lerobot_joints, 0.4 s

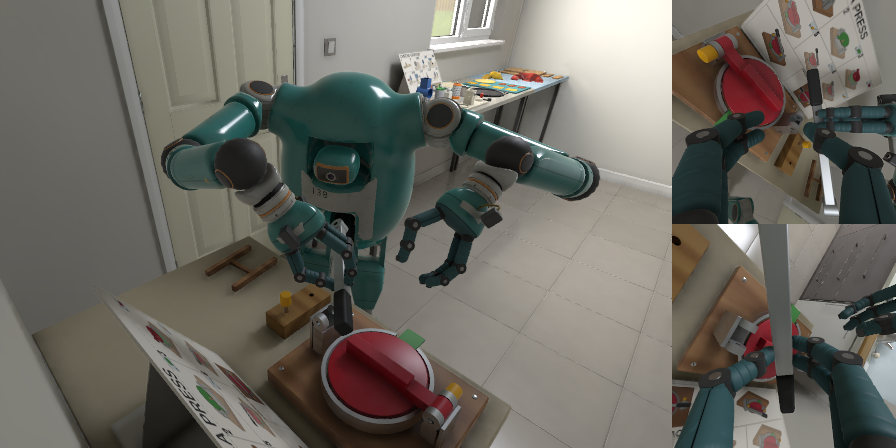R joints 88 29 -44 70 95 -81 -44, 546 71 187, -4 62 -78, -13 78 62, 13, tips 0 -16 144, 12 14 146, -12 14 146. L joints 50 73 -19 119 -97 60 -24, 515 193 208, 55 -54 -64, 2 -75 66, 43, tips 0 30 145, 12 -29 146, -12 -29 147. Torso joints 469. Base. Camera 1030 137 579, -85 -13 -51, -17 98 4
{"right_j1.pos": 87.8, "right_j2.pos": 29.3, "right_j3.pos": -44.0, "right_j4.pos": 70.2, "right_j5.pos": 95.3, "right_j6.pos": -80.8, "right_j7.pos": -43.5, "right_grip.pos": 11, "right_thumb_x.pos": 0.0, "right_thumb_y.pos": -16.4, "right_thumb_z.pos": 144.1, "right_index_x.pos": 11.5, "right_index_y.pos": 13.9, "right_index_z.pos": 146.4, "right_middle_x.pos": -11.5, "right_middle_y.pos": 14.1, "right_middle_z.pos": 146.0, "left_j1.pos": 49.7, "left_j2.pos": 73.1, "left_j3.pos": -19.2, "left_j4.pos": 119.3, "left_j5.pos": -97.1, "left_j6.pos": 60.0, "left_j7.pos": -24.4, "left_grip.pos": 34, "left_thumb_x.pos": 0.0, "left_thumb_y.pos": 30.3, "left_thumb_z.pos": 145.4, "left_index_x.pos": 11.5, "left_index_y.pos": -29.3, "left_index_z.pos": 146.4, "left_middle_x.pos": -11.5, "left_middle_y.pos": -29.4, "left_middle_z.pos": 146.8, "t1.pos": 468.8, "forward.pos": 0.0, "left.pos": 0.0, "turn_left.pos": 0.0}

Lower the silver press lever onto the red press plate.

{"right_j1.pos": 90.0, "right_j2.pos": 21.7, "right_j3.pos": -40.3, "right_j4.pos": 56.6, "right_j5.pos": 99.8, "right_j6.pos": -80.8, "right_j7.pos": -59.0, "right_grip.pos": 0, "right_thumb_x.pos": 0.0, "right_thumb_y.pos": 12.6, "right_thumb_z.pos": 128.1, "right_index_x.pos": 11.5, "right_index_y.pos": -11.0, "right_index_z.pos": 134.2, "right_middle_x.pos": -11.5, "right_middle_y.pos": -10.9, "right_middle_z.pos": 134.1, "left_j1.pos": 60.9, "left_j2.pos": 68.7, "left_j3.pos": -22.7, "left_j4.pos": 116.3, "left_j5.pos": -87.7, "left_j6.pos": 70.6, "left_j7.pos": -11.7, "left_grip.pos": 34, "left_thumb_x.pos": 0.0, "left_thumb_y.pos": 30.5, "left_thumb_z.pos": 145.4, "left_index_x.pos": 11.5, "left_index_y.pos": -29.7, "left_index_z.pos": 146.3, "left_middle_x.pos": -11.5, "left_middle_y.pos": -29.7, "left_middle_z.pos": 146.8, "t1.pos": 468.9, "forward.pos": 0.0, "left.pos": 0.0, "turn_left.pos": 0.0}
